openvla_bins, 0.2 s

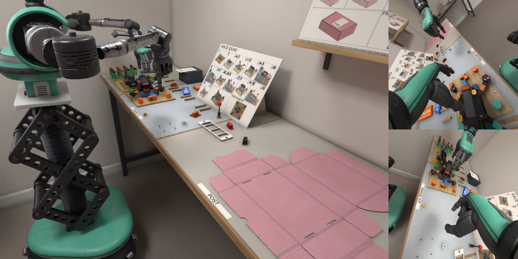R -140 -193 1055, 1 88 47, -10 -47 88, 25, tips 15 19 125, 15 74 125, 6 43 75, -10 40 66, -21 39 60. L -261 -313 1315, 7 88 47, -51 -37 78, 90, tips 15 5 125, 24 -99 125, 6 -99 126, -10 -40 66, -22 -39 59. Base. Camera 494, -1 -88 -47

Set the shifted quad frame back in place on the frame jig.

115 112 168 127 106 117 66 128 128 128 128 128 128 128 128 128 128 128 128 128 128 128 127 124 134 129 78 100 238 128 128 128 128 128 128 128 128 128 128 128 128 128 128 128 128 128 128
